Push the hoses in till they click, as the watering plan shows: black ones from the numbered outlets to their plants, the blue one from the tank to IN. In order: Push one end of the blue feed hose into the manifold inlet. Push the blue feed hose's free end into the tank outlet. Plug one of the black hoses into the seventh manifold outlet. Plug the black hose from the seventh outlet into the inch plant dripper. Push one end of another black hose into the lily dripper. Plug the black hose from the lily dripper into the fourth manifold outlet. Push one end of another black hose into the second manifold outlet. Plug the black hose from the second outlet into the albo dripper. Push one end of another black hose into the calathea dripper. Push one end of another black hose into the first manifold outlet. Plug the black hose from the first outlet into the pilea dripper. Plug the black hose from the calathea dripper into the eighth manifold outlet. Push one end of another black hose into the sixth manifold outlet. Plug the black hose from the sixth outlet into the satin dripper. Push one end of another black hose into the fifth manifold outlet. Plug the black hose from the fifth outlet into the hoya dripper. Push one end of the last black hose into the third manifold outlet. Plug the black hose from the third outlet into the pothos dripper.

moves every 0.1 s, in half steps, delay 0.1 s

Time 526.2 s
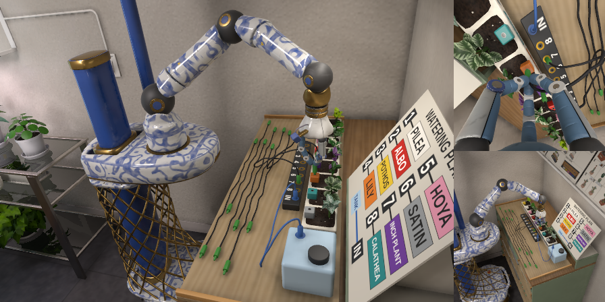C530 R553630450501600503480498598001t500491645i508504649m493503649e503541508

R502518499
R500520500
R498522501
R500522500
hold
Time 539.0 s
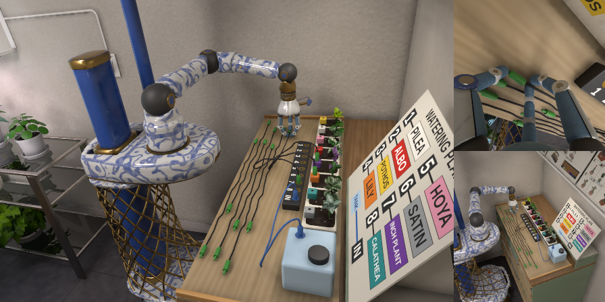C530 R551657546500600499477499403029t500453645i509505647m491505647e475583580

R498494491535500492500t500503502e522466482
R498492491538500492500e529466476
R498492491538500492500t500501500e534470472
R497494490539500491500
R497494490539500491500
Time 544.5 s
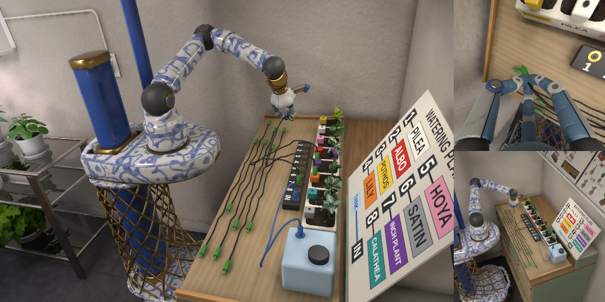C530 R549635541523589539455545423001t500489646i507502648m493502649e477558571

Rt500513493i477489484m523489484
R499496498498500501500t500514492i476488483m524488483
R501480492497502503500i475488482m525487482
R503458482495504504500t500515491i474487481m526487481
R504438468494504508500t500516491i473487480m527486480
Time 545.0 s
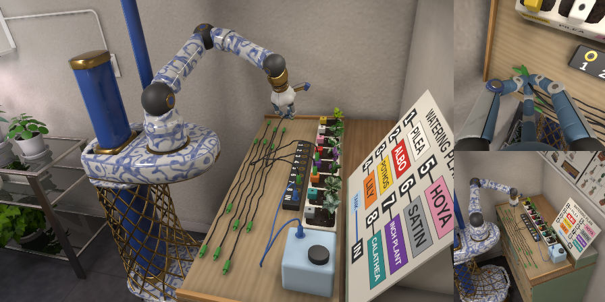C530 R549633540522590537454543422001t500489646i507502648m493502649e476557571

R508428454490506513500e513478478
R514446429483510520500t500514492i475487481m525487481e537498472
R517468402476514525500t500510495i480490487m520490487e559514464
R520486387472518529500t500506497i485493491m515493491e572526455
R519496382470518530500t500503498i488495493m512495493e574536451
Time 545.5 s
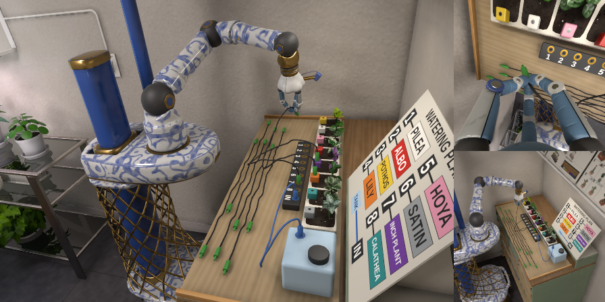C530 R552619521509597522442523422001t500490645i507502648m493503649e484554564

R519500382469518528500t500504498e572540445
R519504382468518527500e566544442
R514524395470516523500i487495493m513494493e559550449
R508548413474512516500e546558464
R493566451484506508500t500505498i486494492m514494492
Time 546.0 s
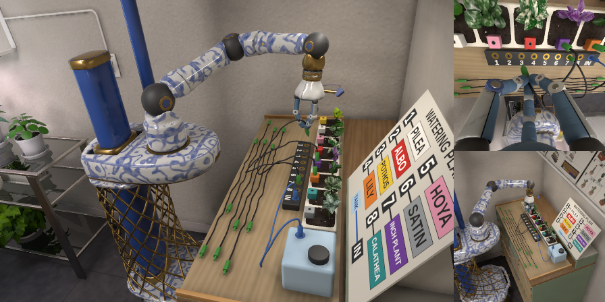C530 R556623490486599495429486431001t500489645i508502648m493503649e503565550

R480572483493502504500t500506497i485494491m515493491
R474558501t500507497i484493490m516492490
R475542505t500508497i483492490m517492490
R484522503t500506497i485494491m515493491
Rt500504498i488495493m512495493
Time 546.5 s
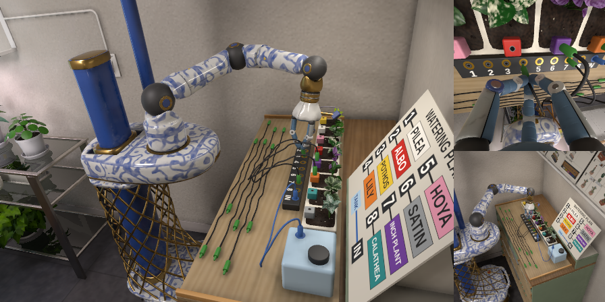C530 R551638486482598491428481433001t500490646i507502648m493503649e504574551

Ri487495493m512494493
Rt500505498i486494492m514493492
Ri485493491m515493491
Rt500507497i484493490m516492490
Ri483492490m517492490
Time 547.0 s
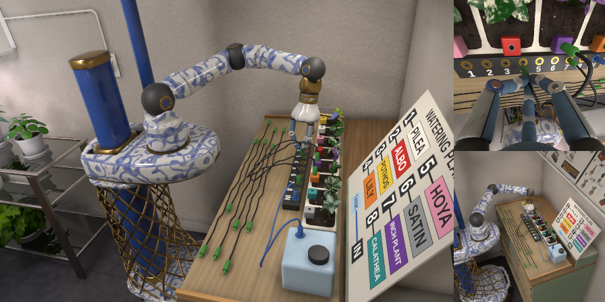C530 R550638486483598490428481433001t500489645i507502648m493503649e504574552

Rt500508496i482492489m518491489
Rt500509496i481491488m519490488
R500500500t500508496i482492489m517491489
R502506499t500504498i488495493m512494493
R505514496e506514495
R502514496i487495493e504516499
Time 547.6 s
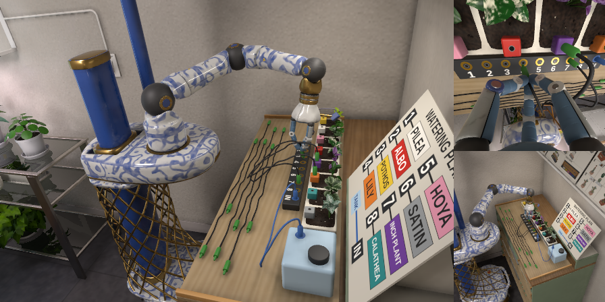C530 R551639486483598490428481433001t500490645i508502648m493503649e504575552

R497510500t500505498i486494492m514493492
R494508499t500506497i485493491m515493491
R494508499t500507497i484493490m516492490
R497508500t500508496i483492489m517492489
R498506501t500509496i482492489m518491489
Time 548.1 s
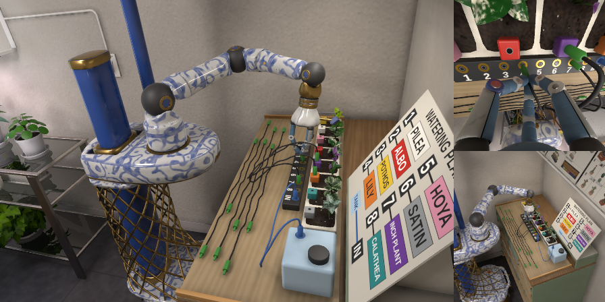C530 R550642485483598491428481433001t500490645i507502648m493503649e505577552

R498504501i481491488m519491488
Rt500506498i485494492m514493492
Rt500504498i488495493m512494493
hold
hold
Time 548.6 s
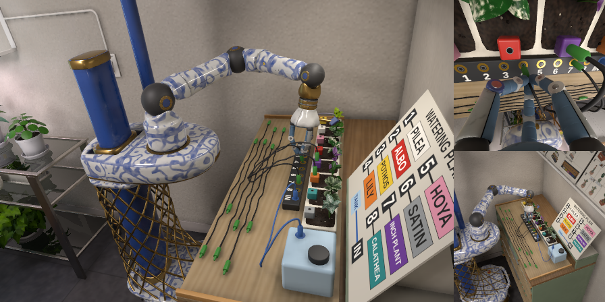C530 R550643486483598491428481433001t500490646i508503649m493503649e504577552

R502502499i487494493
R503506500t500505498i486494492m514493492
R503506500504500492500t500504498i488495493m512494493
R506506501509500482500
R507506502513500478500
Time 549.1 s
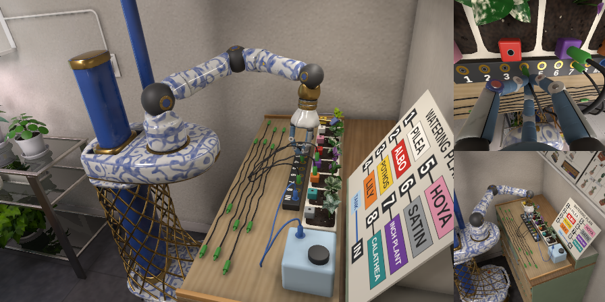C530 R550643486486599492427485433001t500490645i508502648m493503649e504577552

R508506501513500478500t500504499
R506510501508500485500
R501512502504500492500
R500514500
R500518500
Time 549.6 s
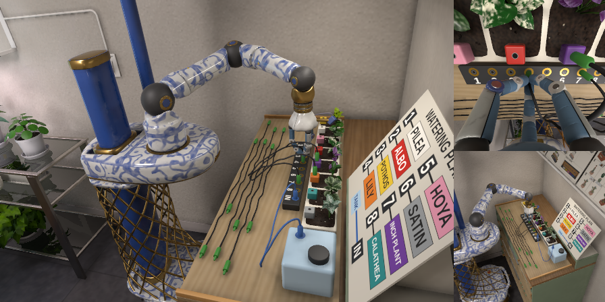C530 R552644486500600500426500433001t500490645i507503648m493504649e503572553

R500520500
R500520500
R500520500i488494494
hold
Rt500503499
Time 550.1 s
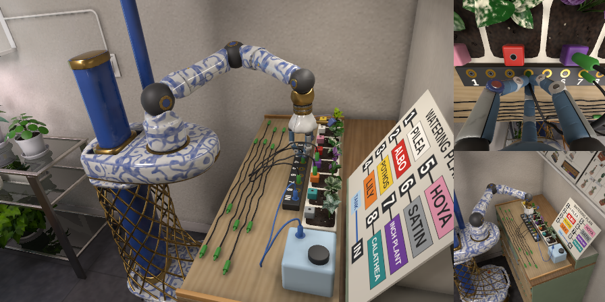C530 R552646486500600500426500433001t500490645i507503648m493504648e503573553

hold
hold
R503514500
R504516502
hold
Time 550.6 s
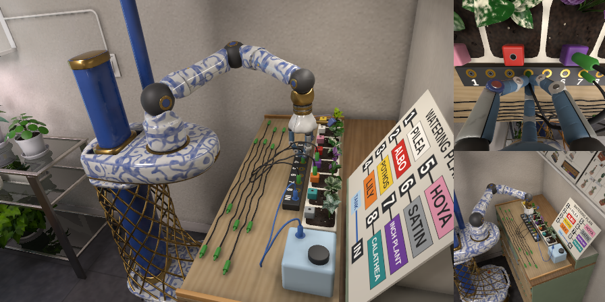C530 R552646486500600499426500433001t500490645i507504648m493504648e503573552

hold
R503508500e501510502
R501502502
R501498502
R501494502
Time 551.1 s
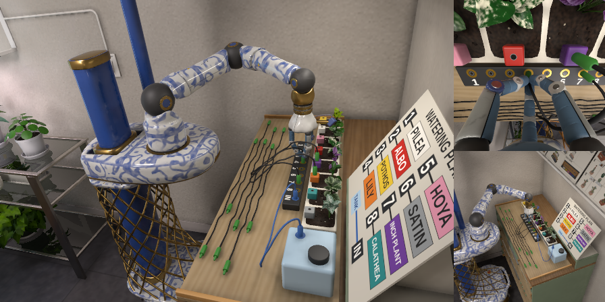C530 R552645486500600500426500433001t500490645i507504648m493504649e503574553

hold
hold
R501498502i488493493
Rt500505498i486493492m512492492
Rm513492492
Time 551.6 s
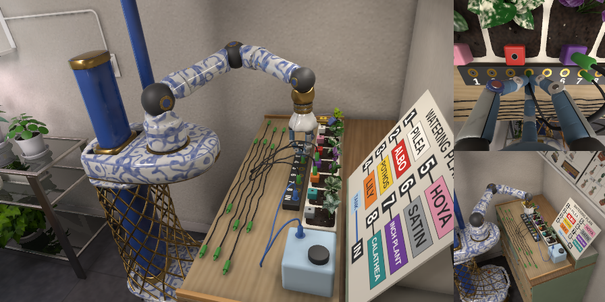C530 R552645486500600500426500433001t500490646i507503649m494504648e503573553

Rt500503498i489495493m509494493
R502500499t500498500i499500496m500499497
Rt500493501i507504498m492504499
R500500500t500492501i509505498m490505499
Rt500493501i510506500m490504499
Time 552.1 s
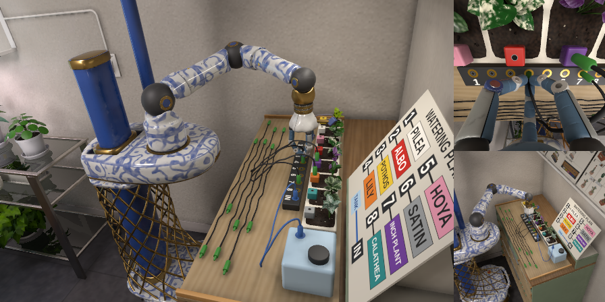C530 R553645486500600500426500433007t500486646i509505646m491506647e503573553

Rt500497501i505503501m494503500
Rm498501500
Rt500501500
Ri499500500
hold
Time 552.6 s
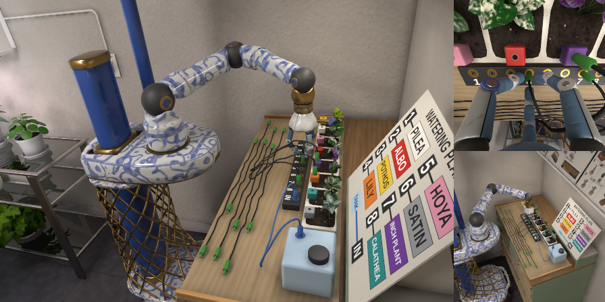C530 R552645486500600500426500433020t500482647i516509647m484509646e503573553

hold
R501474502t500496500i503501500m497502500
R504448505t500491500i508504500m493504500
R512428511t500486500i512507500m489507500e493472498
R521422519e492470496
